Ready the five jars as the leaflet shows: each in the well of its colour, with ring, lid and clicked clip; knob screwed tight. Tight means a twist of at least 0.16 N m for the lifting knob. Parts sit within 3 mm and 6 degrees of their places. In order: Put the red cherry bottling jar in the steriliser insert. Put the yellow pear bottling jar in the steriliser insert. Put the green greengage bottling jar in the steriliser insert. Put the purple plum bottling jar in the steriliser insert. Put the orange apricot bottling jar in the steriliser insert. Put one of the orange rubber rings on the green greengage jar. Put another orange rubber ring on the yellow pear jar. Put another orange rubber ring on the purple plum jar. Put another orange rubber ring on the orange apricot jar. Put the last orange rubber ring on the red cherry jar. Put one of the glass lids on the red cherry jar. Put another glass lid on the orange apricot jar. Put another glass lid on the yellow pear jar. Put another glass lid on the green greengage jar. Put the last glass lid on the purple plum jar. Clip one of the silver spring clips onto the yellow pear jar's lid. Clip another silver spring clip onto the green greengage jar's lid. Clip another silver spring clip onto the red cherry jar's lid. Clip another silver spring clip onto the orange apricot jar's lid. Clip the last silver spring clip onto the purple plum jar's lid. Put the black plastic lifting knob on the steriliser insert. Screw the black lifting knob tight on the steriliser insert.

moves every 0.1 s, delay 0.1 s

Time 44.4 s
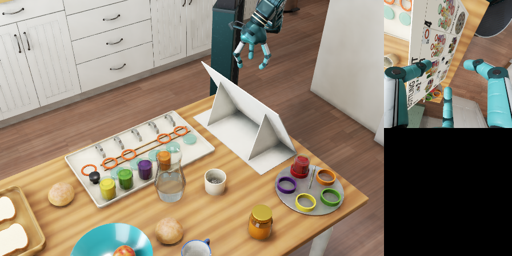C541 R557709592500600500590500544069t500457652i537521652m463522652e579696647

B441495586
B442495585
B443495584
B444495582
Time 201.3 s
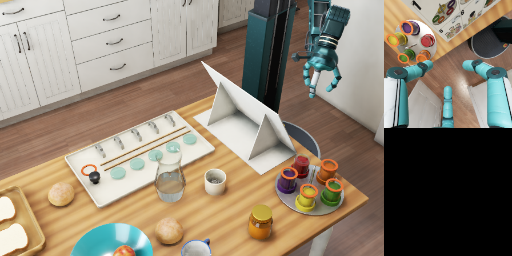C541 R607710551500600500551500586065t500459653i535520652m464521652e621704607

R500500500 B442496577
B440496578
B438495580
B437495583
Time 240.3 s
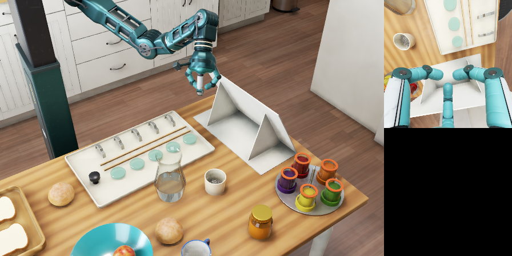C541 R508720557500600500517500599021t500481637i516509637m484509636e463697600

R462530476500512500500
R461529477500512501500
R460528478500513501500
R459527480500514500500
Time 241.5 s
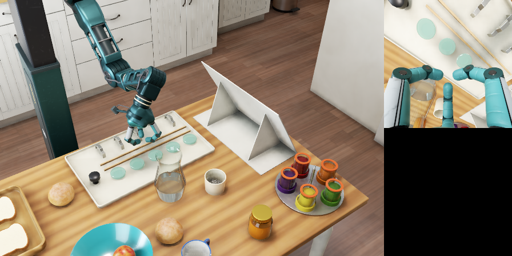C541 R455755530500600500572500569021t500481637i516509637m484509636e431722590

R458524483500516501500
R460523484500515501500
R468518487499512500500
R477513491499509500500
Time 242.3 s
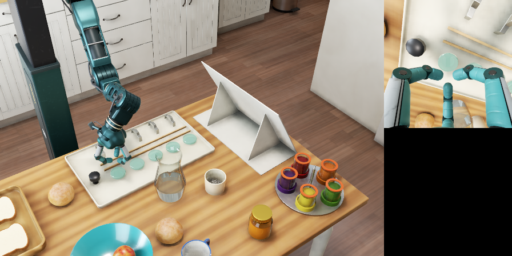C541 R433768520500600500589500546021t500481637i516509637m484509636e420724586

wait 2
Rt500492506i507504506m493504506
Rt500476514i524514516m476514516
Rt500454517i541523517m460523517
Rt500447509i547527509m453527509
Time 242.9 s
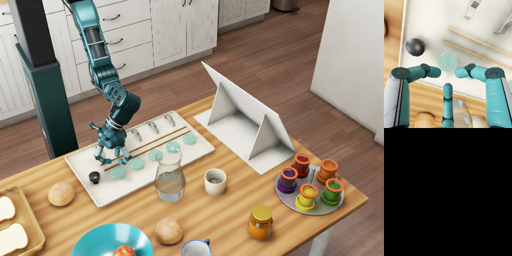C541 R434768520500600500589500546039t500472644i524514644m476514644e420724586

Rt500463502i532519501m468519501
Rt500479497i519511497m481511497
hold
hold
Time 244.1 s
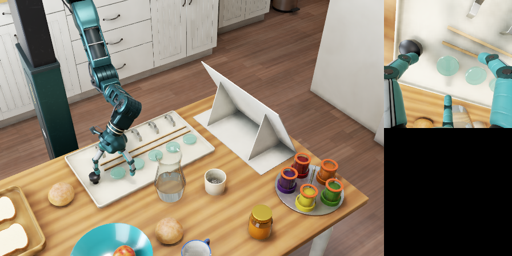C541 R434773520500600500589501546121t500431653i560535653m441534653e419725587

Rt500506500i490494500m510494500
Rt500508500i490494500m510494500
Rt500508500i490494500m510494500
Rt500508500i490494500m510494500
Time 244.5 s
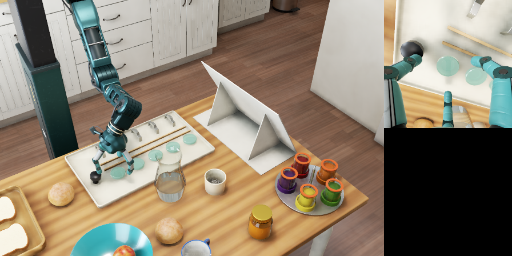C541 R434774520499600499589501546098t500438652i548528653m453527653e419725587

Rt500508500i491495500m504498500
Rt500509500i496497500m504497500
Rt500510500i497498500m504498500
Rt500502500i497498499
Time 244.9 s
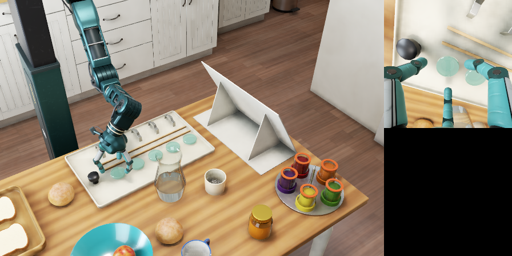C541 R434774520500600500589500546077t500449652i538522653m461523653e419725587

Rt500510498i484491496m516491496
Rt500504500i499500500m501500500
Rt500504501
R500503500t500500501
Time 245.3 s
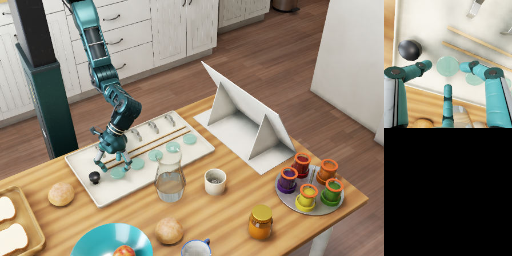C541 R434774520500600500589500546055t500458651i529517651m471517651e419725587

R500512499
R500519498
R500520498
R500516499
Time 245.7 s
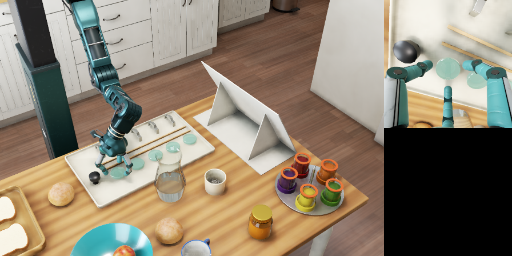C541 R434778520500600500589500546066t500458653i535520653m465520653e419725587

R500508500500500500500
R500502501
hold
hold
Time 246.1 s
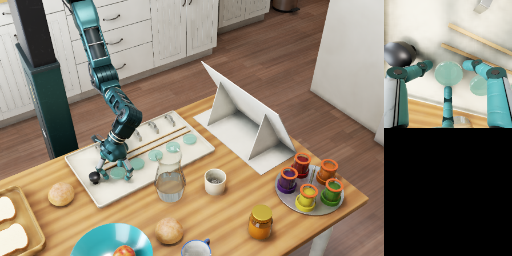C541 R434782520500600500589500546066t500458653i535520653m465520653e419725587

R500500500t500505500i496498500m504498500
R500501500m505497500
Rt500505500i496497500
Rt500502500i499499500m501499500
Rt500508498i490494497m509495497
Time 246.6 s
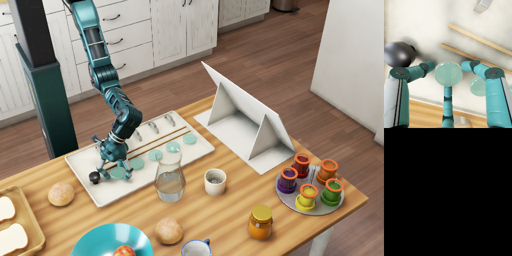C541 R434783520500600500589500546057t500463652i532518653m469518653e419725587

R499498500t500516495i480488492m520488492
R499489500t500519493i476486489m524486489
R499478499t500516494i479488491m521488491
R499467494t500514496i481489493m519489493
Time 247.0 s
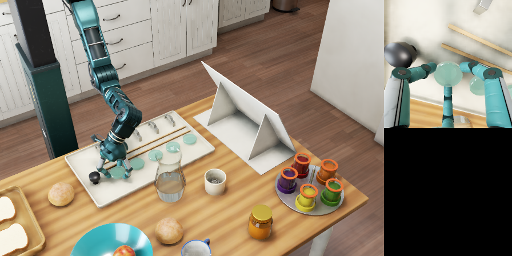C541 R433781520500600500589500546050t500467652i529517652m471517652e419725587

R497459489t500513496i482490493m518490493
R495455484t500512496i483490494m517490494
R494454481t500511496i484491494m516491494
R494454479t500511497i485491495m515491495
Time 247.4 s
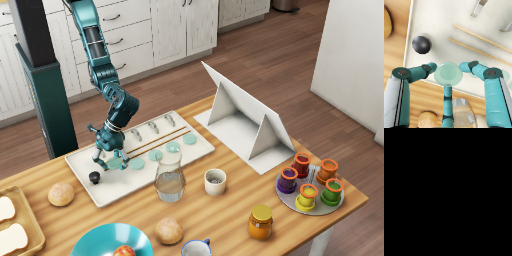C541 R433767517500600500589500546050t500467652i529517652m471517652e420721582

R494455479t500510497
R494455480500501500500i486492495m514492495
R493454480
R494454479t500509497
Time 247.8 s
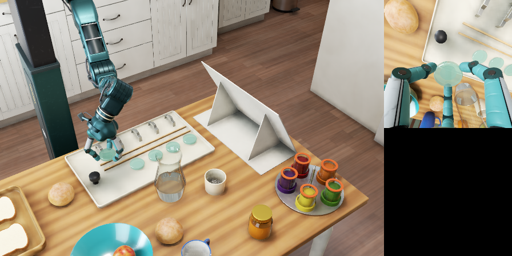C541 R430745507500600500589500546050t500467652i529517652m471517652e421710572

R494455480
R494455480m513493495
R494455480
R494456480
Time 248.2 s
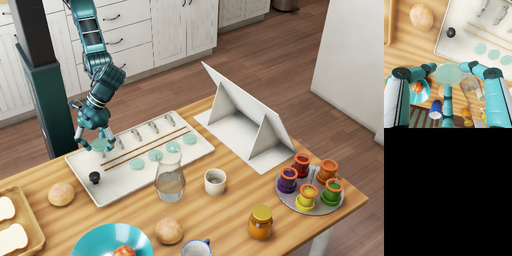C541 R428728499500600500589500545050t500467652i529517652m471517652e422695562

R494459482
R495467486
R497477490t500510497m514492495
R498488495
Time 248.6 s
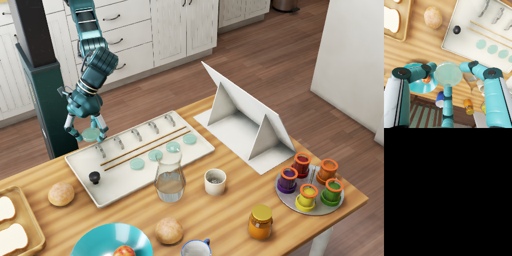C541 R425709490500600500589500545050t500467652i529517652m471517652e421678556

hold
R500500500
hold
hold
hold
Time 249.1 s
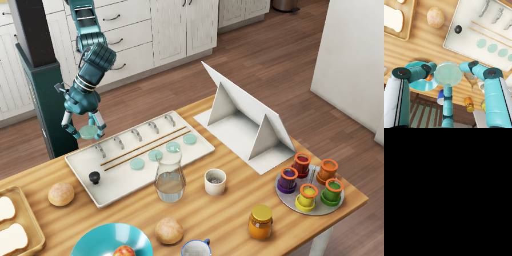C541 R425706489500600500589500545050t500467652i529517652m471517652e421674555

B504500501
B511500503
B520500505
B528500507
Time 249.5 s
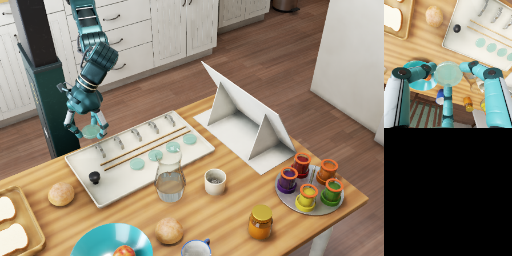C541 R427706490500600500589500546050t500467652i529517652m471517652e423674556

B536500509
B542500511
B549501512
B555501514
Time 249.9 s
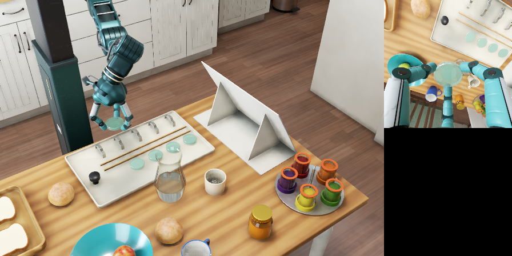C541 R445706500500600500587500548050t500467652i529517652m471517652e437674565

B560501515
B564501516
B568501517
B571501517
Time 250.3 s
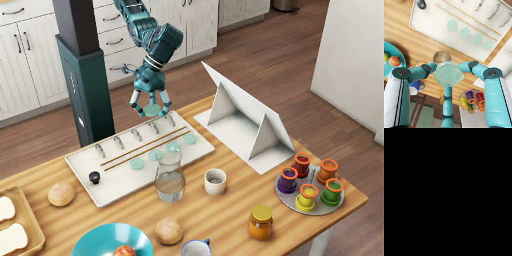C541 R473706518500600500585500553050t500467652i529517652m471517652e461674581

Ri486493495m514493495 B572501518
B573501519
B573501519
B571501518
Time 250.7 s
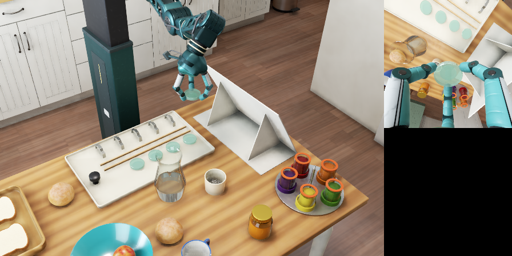C541 R505706539500600500582500557050t500467652i529517652m471517652e489674602

B568501518
B565501517
B562501516
B557501514
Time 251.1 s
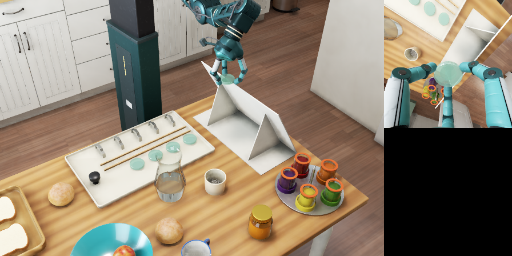C541 R534706562500600500579500561050t500467652i529517652m471517652e515674623

B551501513
B545501511
B538501509
B530500507
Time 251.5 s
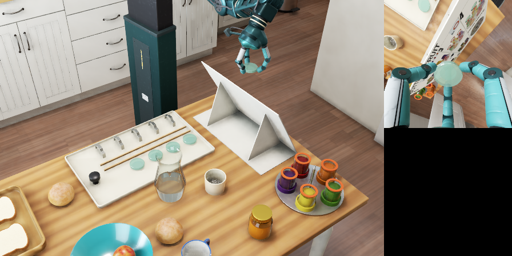C541 R555706579500600500577500564050t500467652i529517652m471517652e534674641

B522500504
B515500503
hold
B503500499
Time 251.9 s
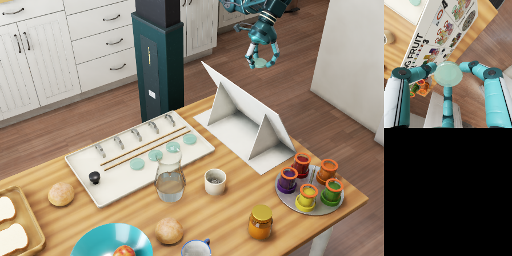C541 R562706586500600500576500565050t500467652i529517652m471517652e542674649

B504500494
Ri486493495m514493495 B507500488
Ri486493495m514493495 B511500482
Ri486493495m514493495 B514500476
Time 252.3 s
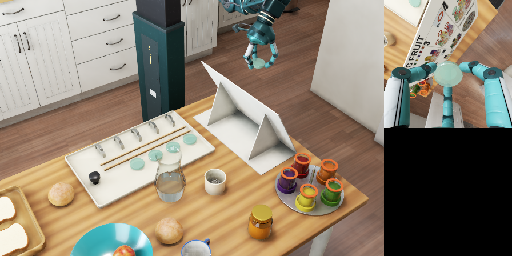C541 R561706585500600500577500564050t500467652i529517652m471517652e543674649

Ri486493495m514493495 B518500470
R499500500i486493495m514493495 B521500465
Ri486493495m514493495 B524499460
Ri486493495m514493495 B527499454
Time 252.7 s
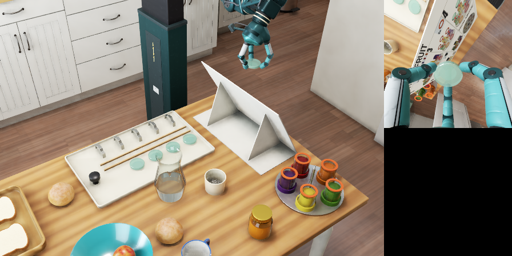C541 R555706584500600500583500556050t500467652i529517652m471517652e543674649

Ri486493495m514493495 B530499451
Ri486493495m514493495 B533499447
R501499500500501500500i486493495m514493495 B536498441
R500499500i486493495m514493495 B538498436
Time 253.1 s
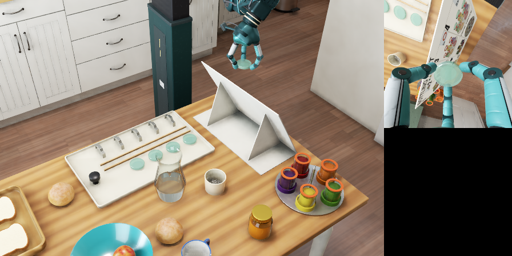C541 R548706584500600500589500545050t500467652i529517652m471517652e544674650

Ri486493495m514493495 B540497433
Ri486493495m514493495 B542497430
Ri486494495m514493495 B545497427
Ri486494495m514493495 B547497425
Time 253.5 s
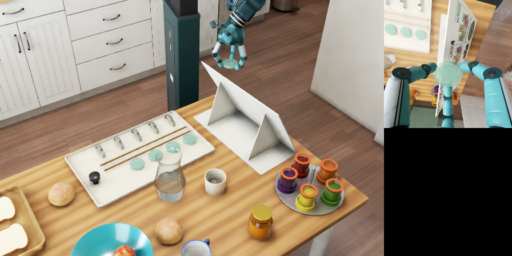C541 R535706584500600500596500526050t500467652i529517652m471517652e545674649

R501500500i486494496m514493495 B548496421
Ri486494496m514493495 B549496418
Ri486494496m514493495 B551496418
Ri486494495m514493495 B552496417
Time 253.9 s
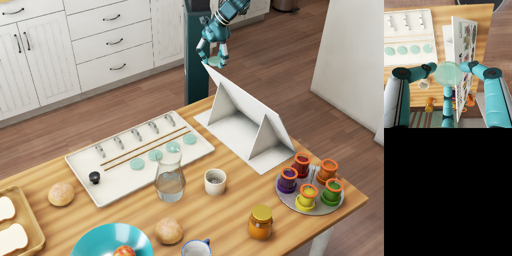C541 R520706589500600500600500500050t500467652i529517652m471517652e546674649

R500500500i486494495m514493495 B553495414
Rt500509497i486494495m514493495 B554495413
Ri486494496m514493495 B554495414
Ri486494496m514493495 B554495414
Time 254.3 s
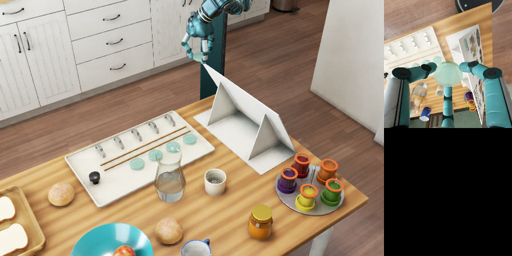C541 R507706597500600500597500475050t500467652i529517652m471517652e547674649

Rt500510497i486494495m515493495 B554495414
Ri486494495m514493495 B554495414
Ri486494495m514493495 B554495414
Ri486494496m514493495 B553495416
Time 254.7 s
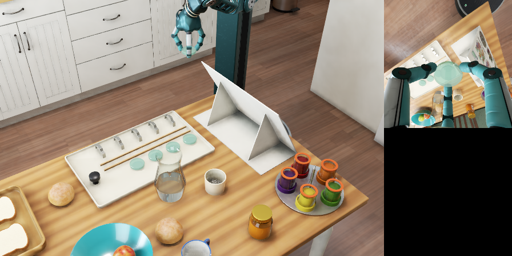C541 R497706607500600500588500453050t500467652i529517652m471517652e549674648

Ri486494496m514493495 B552495418
Rt500509497i486494496m514493495 B550495419
Ri486494495m514493495 B549496421
Ri486494495m514493495 B548496424
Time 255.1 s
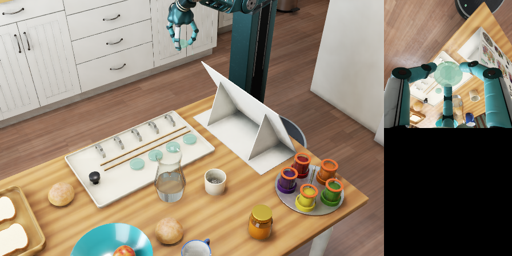C541 R489706622500600500572500430050t500467652i529517652m471517652e550674647

Ri486494496m514493496 B547496426
Ri486494496m514493495 B545496428
R500500499i486494496m514493495 B542496432
Ri486494496m514493495 B540497436
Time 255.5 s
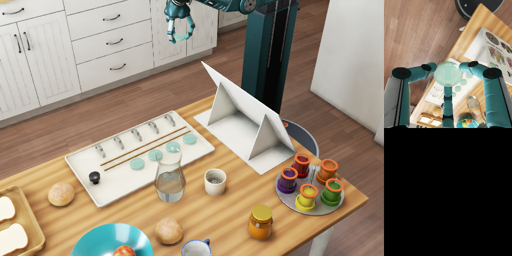C541 R486706635500600500554500416050t500467652i529517652m471517652e551674646

Ri487495495m514493495 B538497441
Ri487495496m514493496 B536497445
Ri487495496m514493496 B533497449
Ri487495496m514493495 B530498456
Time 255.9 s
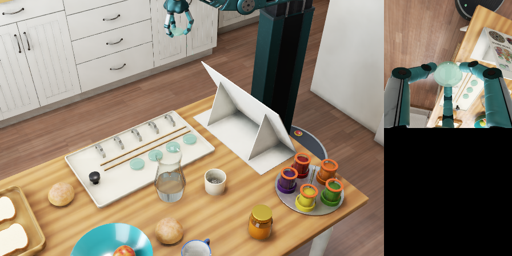C541 R485706646500600500538500407050t500467652i529517652m471517652e551674645

R500500500i487495496m514493495 B527498461
Rt500508498i487495496m514494495 B524498466
Ri487495496m514494495 B521499470
Ri487496496m513494495 B518499476
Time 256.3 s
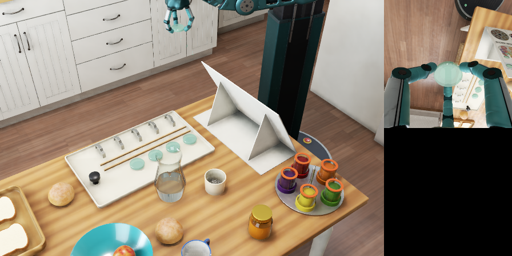C541 R486706654500600500525500403050t500467652i529517652m471517652e551674644

Ri488496497m513494496 B515499479
Ri488496497m513494496 B512499483
R500500500500499500500i488496497m513494496 B508499488
Ri488496496m512494496 B505499493
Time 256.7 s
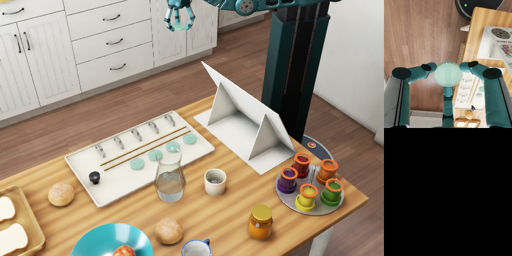C541 R487706657500600500519500402050t500467652i529517652m471517652e551674643

Ri488496496m512494496
Rt500507498i488496496m512494496
Ri488496497m512494496
Ri488496497m512494496
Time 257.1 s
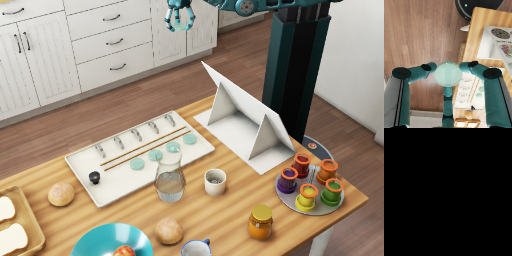C541 R487706656500600500520500402050t500467652i529517652m471517652e551674642

Rt500508498i488496497m512494496
Ri488496496m512494496
Ri488496496m512494496
Rt500507498i488497497m511495497
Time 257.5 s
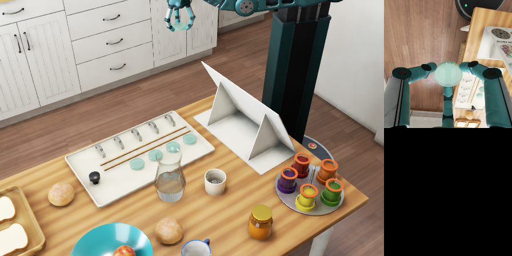C541 R487706657500600500519500402050t500467652i529517652m471517652e551674642

Ri489497497m511495497
Ri489497497m511495497
Ri489497497m511495496 B500500500
R503502498500497500500i490497497m511495496
R508506495500493500500t500506498i490497497m511495496
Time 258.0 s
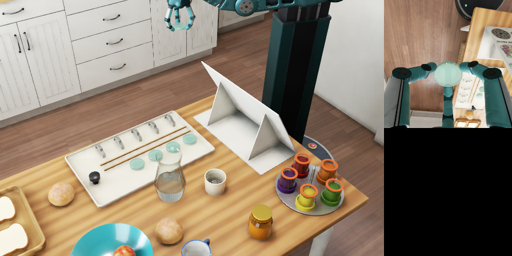C541 R487706657500600500520500402051t500467652i529517652m471517652e551674643

R514512491500489500500i490497497m511495497
R519516488500485500500t500507498i489497497m512494497
R522518486500482500500t500508497i488496496m512494496
R523519486500482500500i487496496m513493495
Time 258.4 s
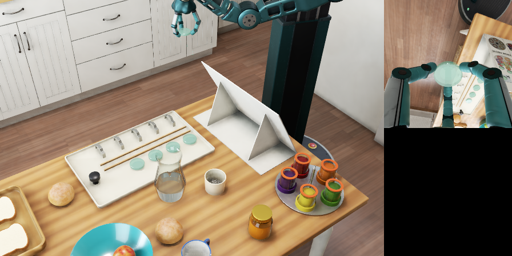C541 R493712653500600500537500407051t500467652i529517652m471517652e555687641

R524519487500482500500t500508498i487496497m513494496
R524520487500481499500t500509498i487496496m514493496
R525520488500481499500t500510497i485495495m515492495
R526520488500482500500i485495495m515492495
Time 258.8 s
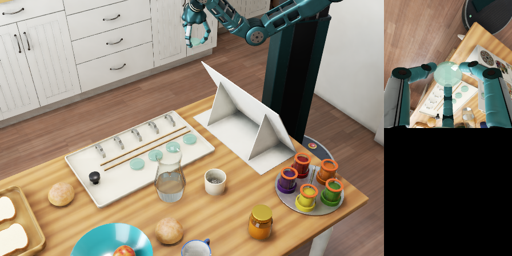C541 R504720647500600500561500421050t500467652i529517652m471517652e563704639

R528520488500482500500t500508498i487496496m513493496
R530520488500481499500i488497496m512494496
R532521486499481499500t500507498i488497497m512494496
R534522484499482499500i489497497m511494496
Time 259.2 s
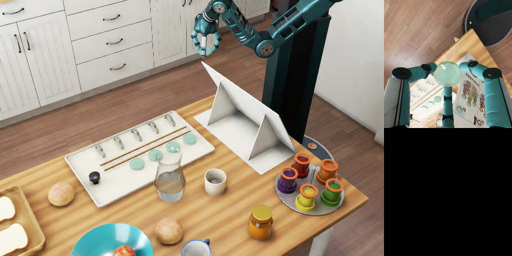C541 R516729643500600501581501441050t500467652i529517652m471517652e574718638

R537523480500482500500t500506498i489497497m511495496
R539523475500483500500i490498497
R540521470500484499500i490498497
R539519468500486499500t500507498i489497497m512494496
